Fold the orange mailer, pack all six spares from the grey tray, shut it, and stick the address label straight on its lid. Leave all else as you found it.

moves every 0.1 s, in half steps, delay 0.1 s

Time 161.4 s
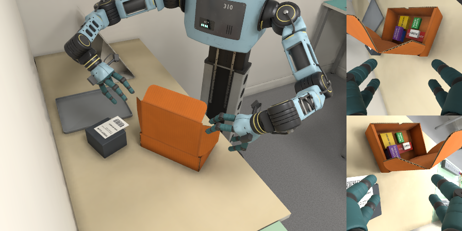C541 R458658461564573475549437440084t519449631i519550631m481550631r481450631e435617550 L542658413446573542577563489084t518550631i519450631m481450631r481549631e619636448

R511500493 L483500506499502498500
R523502486501500502500 L467502515497502497500
R540506479501498504500 L451506525497504497500
R552510478502498506500 L446510533497502497500
R558514479501500504500e507500478 L450514538
R558516483499502498500e506506484 L457516540501498504500
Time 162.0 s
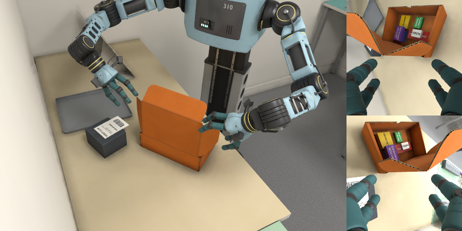C541 R463659457563574476550438440084t519449631i519550631m481550631r481450631e436618546 L535659416448574542578561487084t518550631i519450631m481450631r481549631e614637448

R549518489494508485500 L466520538510492514500
R541522498488514470500 L476522535519486524500
R533526502483520459500 L483524531527480534500
R531524506481524451500 L489524530533476541500
R529522509479526452500t500501500 L493522529532474543500
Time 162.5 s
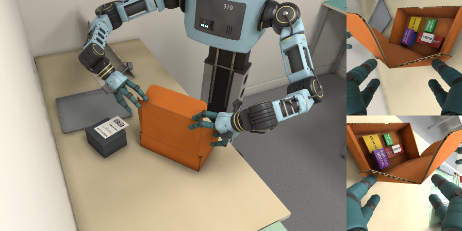C541 R472663455570563468537429440084t519449631i519550631m481550631r481450631e437624550 L528663423437564544570571499084t518551631i519450631m481450631r481550631e616644454

R526518514474526457500 L498518532524476545500
R529516525466518474500 L506516538505482544500t500499500
R530514538456512491500 L515514548486488541500
R533516547451506509500 L524516554468494537500t500499500
R534518553447502520500 L529520556457496534500
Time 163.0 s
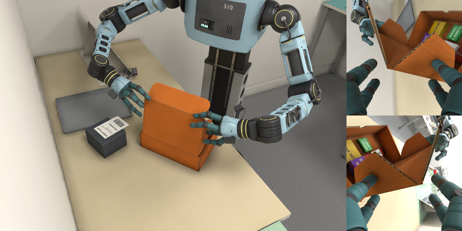C541 R477666458576541450514414450084t519450631i519550631m481550631r481450631e438630561 L528665428418541541549586513084t518550631i519450631m481450631r481550631e623652464

R533524555447502526500e508504577 L532526558448500532500
R533530555445500529500e511504574 L532530558446500533500
R533534554446500531500 L529534556446500533500
R532538552450498530500 L528538553448502530500
R527540549462496530500 L529540548453506518500
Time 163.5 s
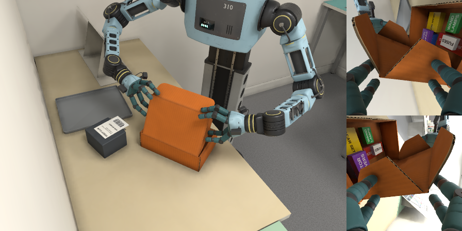C541 R483671468569532435530406486084t519451631i519551631m481550631r481450631e441632578 L534671439409532527527594482084t518549631i519449631m481450631r481550631e635658484

R525542549479492532500i500499500 L531544546461508502500
R524548554503490534500 L535548547472510480500t501501500
R523552558524490535500 L537552548482510461500
R521554558542490533500i500498500 L539554548492510446500
R516552554551492530500 L538552542499508440500i500503500
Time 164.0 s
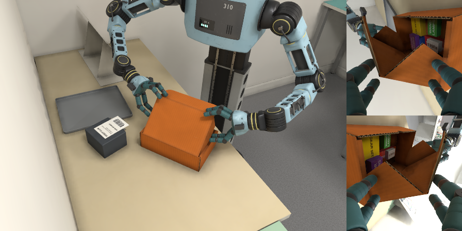C541 R488680478565542437550414494085t519450631i519552631m481550631r481450631e440627583 L540680448413542524531586460086t519550631i519448631m481450631r481550631e642655490

R511548543552492526500i500497500 L531548533503508441500t499500500i500503501
R507542533549492520500 L525542524507510449500
R503530520535494514500 L517530516507508463500i500504501
R501516512521496509500
Li500505501
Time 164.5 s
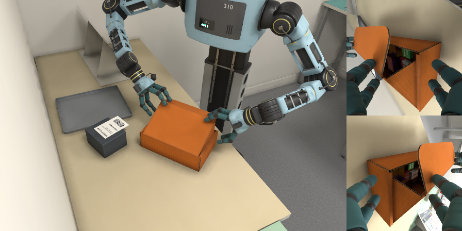C541 R490689486560566456562426473084t519450631i519550631m481550631r481450631e438625579 L545688454432567530555574460086t518550631i519448631m481450631r481550631e644651483

Ri500497501
hold
Li500505500
R499496498502500501500t500506500i500498500m500495500r500505500 L501496498498500499500t500494500i500501500m500505500r500493500
R492472492508500508500t500512500i500499500m500489500r500511500 L498470486495500487500t500487500i500499500m500511500r500487500
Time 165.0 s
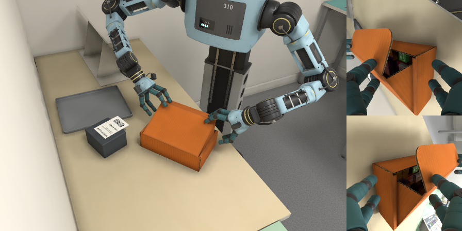C541 R490689486559569459563428471083t519451631i519550631m481550631r481450631e438625578 L546689454435569531557572460085t518550631i519449631m481450631r481549631e644651482

R481444482517500518500t500512500i500500499m500489500r500511500 L494438470491500473500t500488500m500511500
R470412473526498528500t500505500i500501500m500490500r500510500 L485404450485506458500t500495500m500510500r500495500
R466394463533492539500t500503500m500496500r500504500 L473388437477516452500t500496500m500504500r500496500
R478396462526472545500t500502500i500494501m500497500r500503500e488482398 L455404431468538465500i500505501m500503500r500495500
R497408464518450545500t500507499i500487501m500492499r500508499 L438434436462564481500t500492499i500512501m500509499r500488499
